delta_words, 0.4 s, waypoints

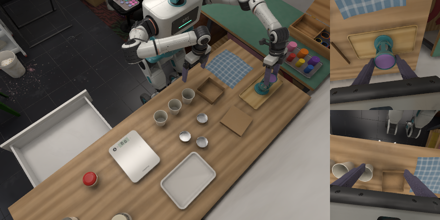R 165 894 668, 0 100 0, 76 0 65, 128. L 584 917 648, 23 94 -25, 74 0 67, 67. Base. Camera 1932, 1 90 45, 100 -1 0

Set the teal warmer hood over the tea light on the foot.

R right 0 L down 7 tipaway 0 close 5 B500500500
